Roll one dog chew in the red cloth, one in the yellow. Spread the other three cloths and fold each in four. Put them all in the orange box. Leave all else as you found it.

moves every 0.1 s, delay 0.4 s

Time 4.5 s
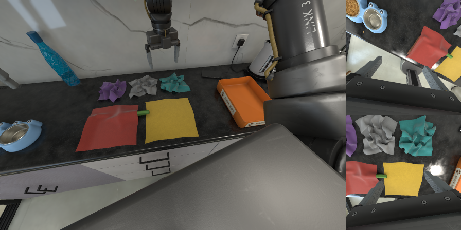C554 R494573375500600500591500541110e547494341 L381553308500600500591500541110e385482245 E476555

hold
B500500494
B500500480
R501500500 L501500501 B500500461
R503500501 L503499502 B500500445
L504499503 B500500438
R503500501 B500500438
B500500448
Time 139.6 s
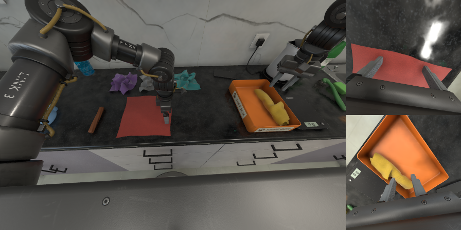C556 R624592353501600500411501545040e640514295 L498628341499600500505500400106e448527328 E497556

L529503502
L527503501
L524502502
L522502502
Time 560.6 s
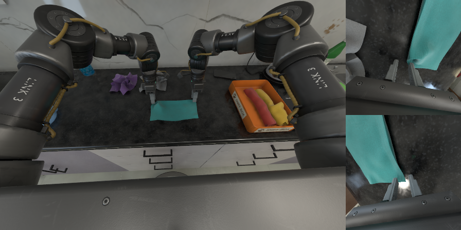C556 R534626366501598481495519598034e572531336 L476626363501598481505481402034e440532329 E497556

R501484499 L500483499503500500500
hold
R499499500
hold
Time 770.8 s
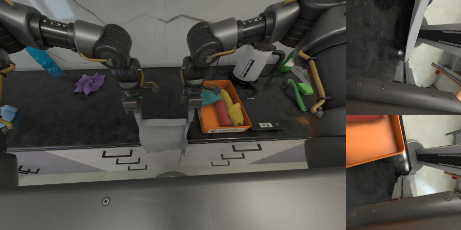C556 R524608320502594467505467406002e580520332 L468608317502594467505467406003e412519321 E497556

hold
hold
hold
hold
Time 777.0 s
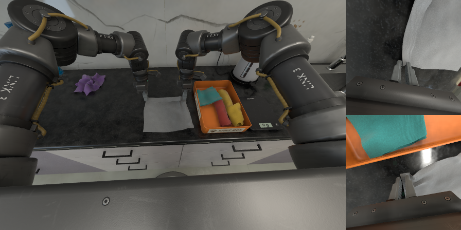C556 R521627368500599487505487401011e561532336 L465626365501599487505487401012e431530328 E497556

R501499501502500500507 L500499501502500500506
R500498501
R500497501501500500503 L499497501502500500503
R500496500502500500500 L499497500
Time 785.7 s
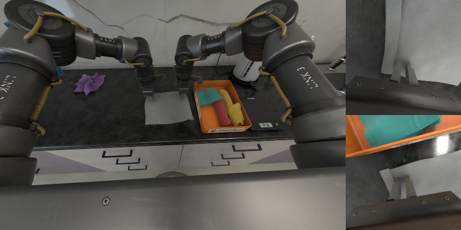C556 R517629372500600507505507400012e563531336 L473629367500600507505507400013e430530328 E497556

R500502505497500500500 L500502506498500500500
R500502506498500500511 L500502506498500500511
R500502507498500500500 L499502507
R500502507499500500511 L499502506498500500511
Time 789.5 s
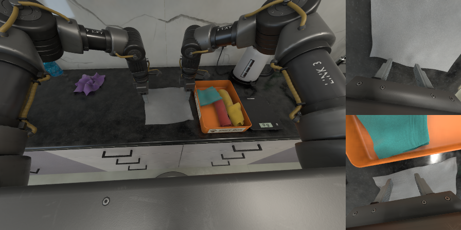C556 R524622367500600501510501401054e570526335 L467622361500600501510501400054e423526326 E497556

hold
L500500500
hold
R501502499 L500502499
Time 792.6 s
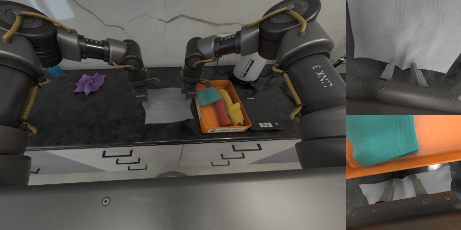C556 R525629362500600500510500401037e573530336 L466629357500600500508500400037e421530327 E497556

L500504500
R501504501500500500494 L499504500499500500495
R501505500500500500500
R501505500500500500494 L499505500500500500494
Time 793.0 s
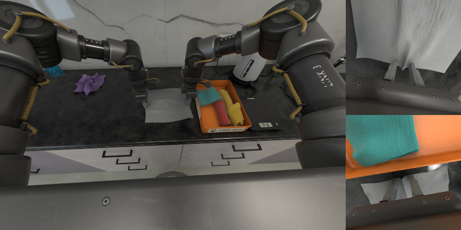C556 R525629362500600500510500401027e573530336 L466629357500600500508500400026e421530328 E497556

R501504500
R500504500499500500492 L499505500499500500492
R500505501499500500492 L499504501499500500492
hold
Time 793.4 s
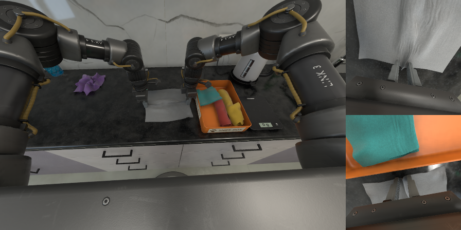C556 R525629362500600500510500401015e573530336 L466629357500600500508500400015e421530327 E497556

R500504501500500499495 L500505501500500501495
hold
hold
R501505500
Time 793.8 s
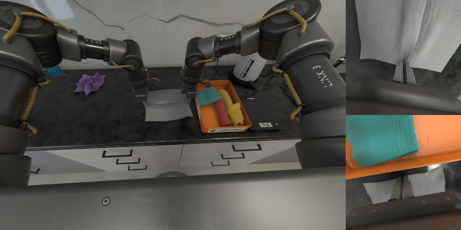C556 R525629362500600500510500400005e573530336 L466629357500600500508500400005e420530327 E497556

hold
L499504500
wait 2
R500500500 L499499500
R500494500 L499494500
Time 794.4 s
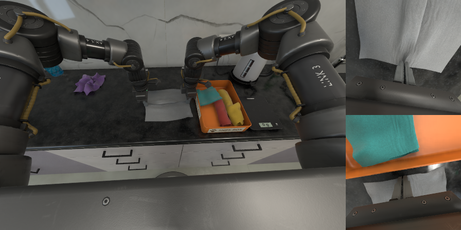C556 R526629362500600500510500400002e573530336 L466629357500600500508500400002e421530328 E497556

R500488499 L500489501
R500483499500501500500 L500484500
R500482498 L500482498
R500481499 L500481498
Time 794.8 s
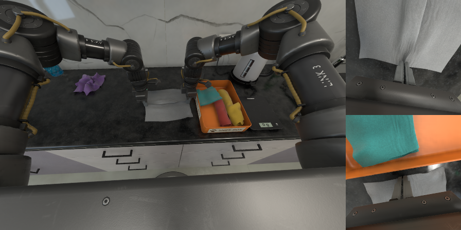C556 R526628362501600500510499400002e573529336 L466628357499600500508500400002e421529327 E497556

R500481498 L500481499
R500481498500501500500 L499481499499500499500
R500480496499501500500 L500480498
R500478494 L500478495498500500500
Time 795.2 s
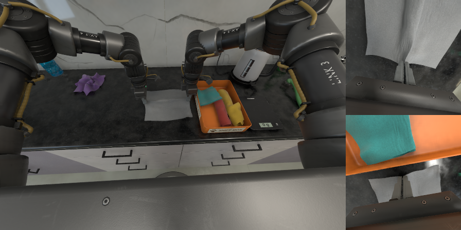C556 R526622361501600500509500400002e574525335 L465622357499600500508500400002e420525326 E497556

R499476492498501500500 L500477493497501500500
R499476489496501500500 L500476490496501500500e499482494
R500477486495501500500 L499477487496501500500e498482493
R500478484495500500500 L499477485495500500500e498483493
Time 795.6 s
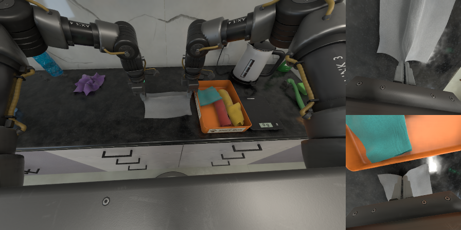C556 R526614360500600499508499400002e575520333 L465614356500600499508499400002e419520324 E497556

R500481482495501500500 L499481484495500500500
R500484481495501499500 L500484483495501500500
R500489480495501499500 L500489482495501500500
R500491479495500500500 L500491479495501499500
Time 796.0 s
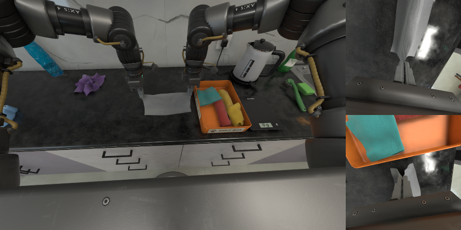C556 R525605355500600494507494400002e576514331 L465605351500600494507494400002e418514321 E497556

R500493475495500500500 L500493476495500499500
R500494472496500500500 L500493473496500500500
R500494470496500500500 L500494471496500500500
R501494468496501500500 L501494469496501500500
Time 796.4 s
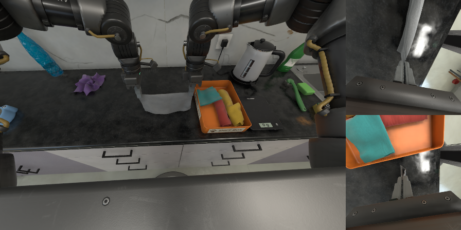C556 R525600347501599487506487401002e578511329 L465600344500599487506487401002e416511319 E497556

R501495467495500499500 L501495468495501500500
R501497467495500499500e506497498 L501496467495500500500e492497496
R501498468495500500500e506498498 L501498467495500499500e491498496
R501498468495501500500 L501499468495500499500
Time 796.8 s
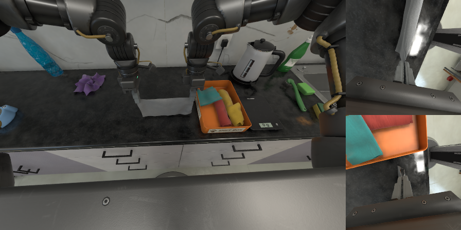C556 R525597336501598482506482402002e581510329 L465597333501598483506483402002e412510318 E497556

R501499468495500500500 L502499468495500499500
R502500468495500500500 L501500468494500500500
R502501468494500500500 L502501468494500500500
R502501467494500499500 L502501467494500500500
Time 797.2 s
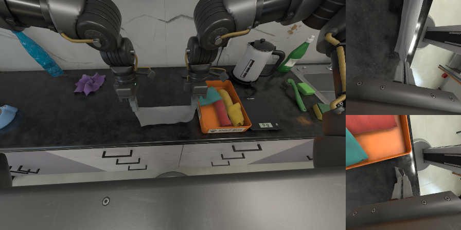C556 R526596323501597477505477403002e584509328 L466596320501597477505477403002e409509316 E497556

R502502467494500499500 L502501467494500500500
R502502469494500500500 L501502469494500499500
R501502472494500500500 L501503472494500499500e497505501
R501503476495500500500 L502503476495500499500
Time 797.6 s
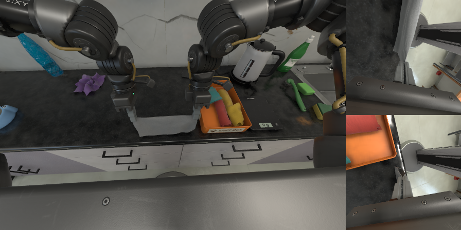C556 R527596311502595470505470405002e586511328 L466596308501595470506470405002e406511316 E497556

R501506479495500500500 L501505479495500500500
R501508482496500500500 L501508482496500500500
R501512486497500500500 L501512486497500500500
R500514490498500500500 L501515490498500500500
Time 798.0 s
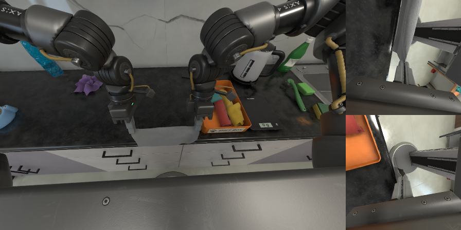C556 R527598300502593463505463407002e586514329 L467598297502593463505463407002e405513317 E497556

R500517494498500500500e496512504 L500517495
R500519498 L500519498
R500521501 L500521500
R500522501 L500522501
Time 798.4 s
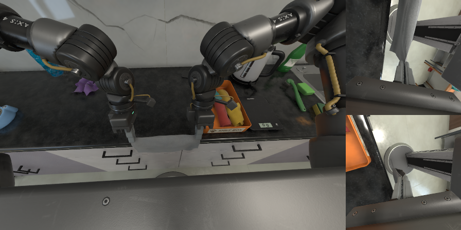C556 R528602294502591460505460409002e586519331 L467602291502591459505459409002e406518319 E497556

R500520501 L500520501
R501517501 L500516501
R500510501 L500510500
hold
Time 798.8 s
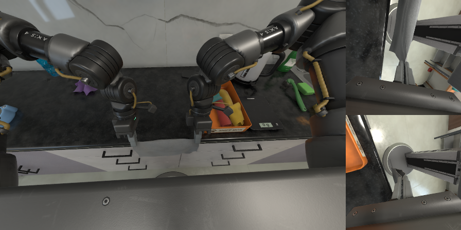C556 R527609293502591459505458409002e584524333 L467609290502591459505459409002e407524321 E497556

hold
hold
hold
hold
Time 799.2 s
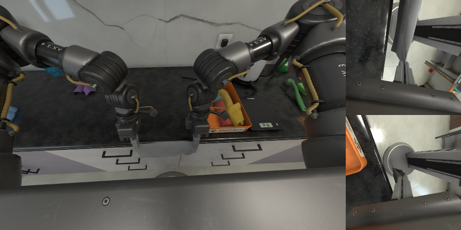C556 R527614294502591459505459409002e583528334 L467614291502591459505459409002e408528323 E497556

hold
hold
hold
hold
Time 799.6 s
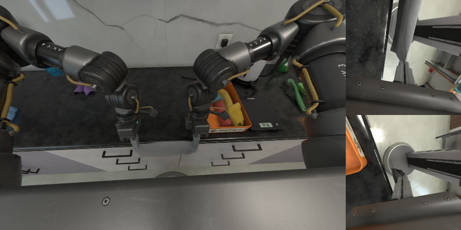C556 R527614294502591459505459409002e583528334 L467614291502591459505459409002e408528323 E497556

hold
hold
hold
R500500500 L500500501
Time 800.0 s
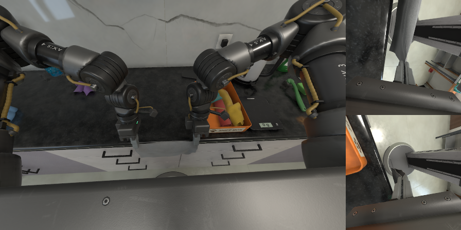C556 R527614294502591459505459409002e583528334 L467614291502591459505459409002e408528323 E497556

R500503505501500500500 L500504506
R499507511 L499508511501500500500
R499511516502500500500 L499511515
R498512519502500500500 L499512518502500500500e502503502
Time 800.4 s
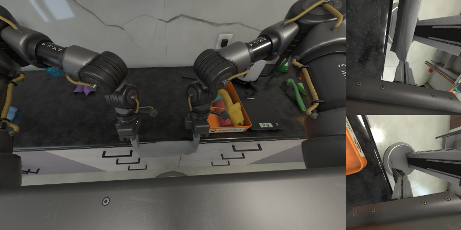C556 R527614294502591459505459409002e583528334 L467614291502591459505459409002e408528323 E497556

R499511520503500500500 L499511520502500500500
R499509520 L499509521503500500500
R499506521502500500500 L499506521
R498503523502500500500 L499504522502500500500
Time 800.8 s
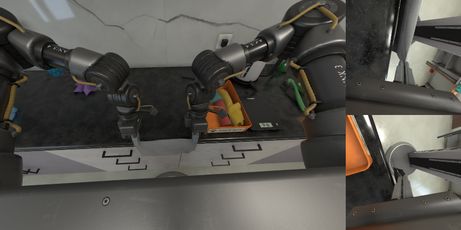C556 R527618299502592461505461408002e583530335 L467618296502592460505460408002e408530323 E497556

R499502524502500500500 L499502524502500500500
R499502525502500500500 L498501525
R499501526502500500500 L498501526502500500500
R498501527502500500500 L499502527
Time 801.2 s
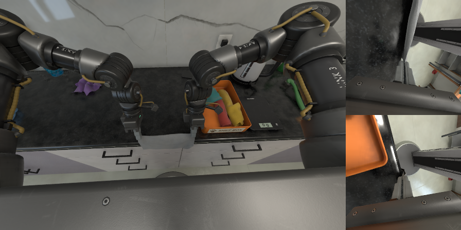C556 R527620307502593463505463407002e582531335 L466621304502593463505463407002e409531324 E497556

R498501528502500500500e495494500 L499502528502500500500
R499501527e494495500 L499501528
R499501527502500500500e494496500 L498500527502500500500
R498501526e492497500 L498501526
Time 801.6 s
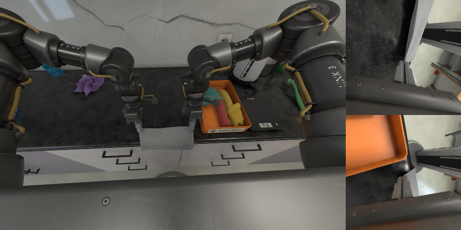C556 R526621318502594465505465406002e581530335 L466621315502594465505465407002e410530324 E497556

R498501527502500500500 L499501526502500500500
R498500527 L499501527
R499500527 L499501528502500500500e513494502
R499501527501500500500 L499501527e515496503
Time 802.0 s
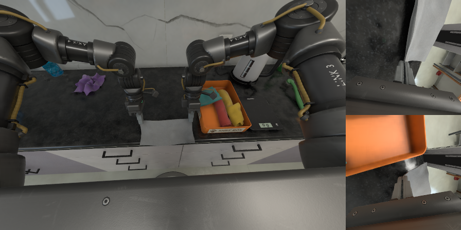C556 R525621328502594467505467406002e578529335 L465622325502594466505466406002e412529325 E497556

R499501527502500500500 L499501528502500501500
R498501527 L499501526
R499501526 L498501526
R498501523501500500500 L499501523501500500500
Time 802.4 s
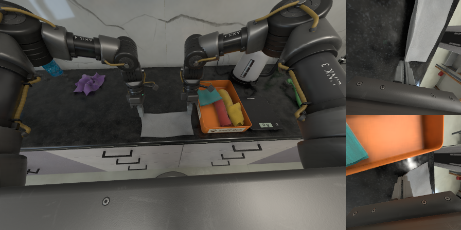C556 R525621339502595468505468405002e574528335 L465622336502595468505468405002e417528326 E497556

R499501520 L499501520502500500500
R499501517502500500500 L499502517
R500503514 L499503514
R499505512 L499505512501500500500
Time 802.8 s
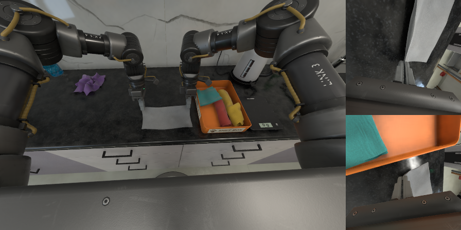C556 R524622349502595470505470405002e568529335 L464622346502595469505469405002e423529327 E497556

R499508510501500500500 L500507509
R499509509 L500509508502500500500
R500508507502500500500 L500509507
R500507505 L500507505
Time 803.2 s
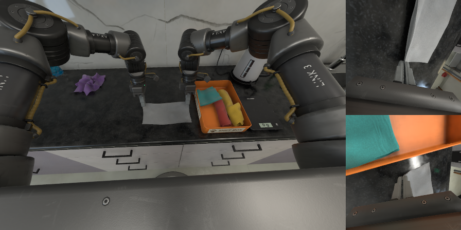C556 R524623355502596471505471404002e564530336 L464624352502596471505470405002e427530328 E497556

L500504503
R500502501
hold
hold
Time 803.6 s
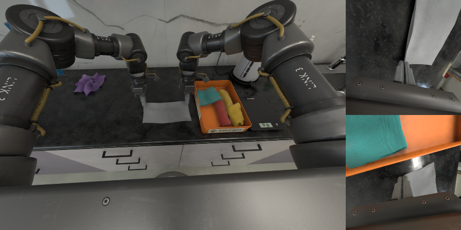C556 R524626358502596473505473404002e563532336 L464627355502596472505472404002e429533329 E497556

hold
R500500500500500501510 L500500501500500500510
R500501500500500501512 L500500501500500500512
R500501501 L500500501
R500501501499500500518 L500500501500501500512
R500501501 L499500502
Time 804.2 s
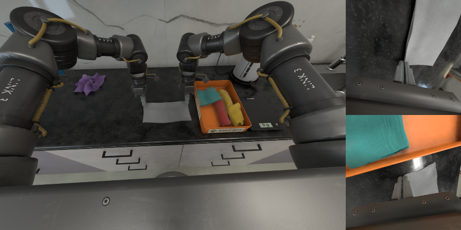C556 R524627358502596473505473404002e563532336 L464627355502596472505472404002e429533329 E497556

R500501502 L499500502501500500503
R500500505 L500500505
R499499508501500500505 L500499508
R499499511 L500499511501500500500
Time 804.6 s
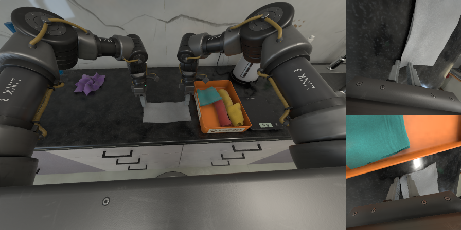C556 R524627359501596472505472404020e562533336 L464627356501596472504472404020e430533329 E497556

R499498513502501500503 L499498513502500500505
R499498512502500500500 L499499512502500500500
R500497509503500500506 L499497509503500500507
R500494505504500500500 L500493504504500501500
